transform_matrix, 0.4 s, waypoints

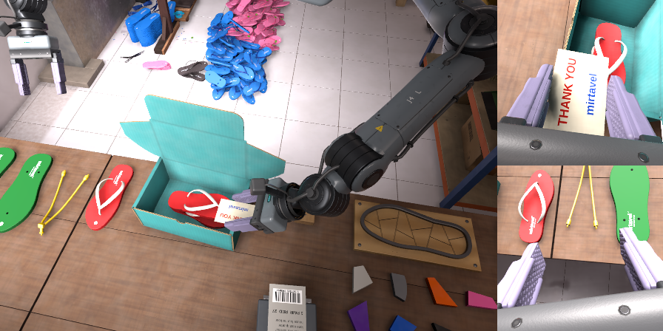R 600 -407 233, 56 32 -77, 49 -87 0, 78. L 648 157 164, 19 -74 -64, -97 -25 0, 55. Base. Camera 918 326 804, -50 -26 -83, -46 89 0
right matrix: 0.666 0.495 0.558 0.600 0.380 -0.869 0.316 -0.407 0.641 0.002 -0.767 0.233; gripper: 0.078
left matrix: 0.162 -0.968 0.190 0.648 -0.619 -0.250 -0.744 0.157 0.768 0.003 -0.640 0.164; gripper: 0.055
base: 0.000 0.000 0.000

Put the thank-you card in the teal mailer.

right matrix: 0.666 0.495 0.558 0.599 0.380 -0.869 0.317 -0.407 0.642 0.001 -0.767 0.233
left matrix: 0.128 -0.981 0.148 0.639 -0.629 -0.195 -0.752 0.031 0.767 0.003 -0.642 0.131; gripper: 0.052
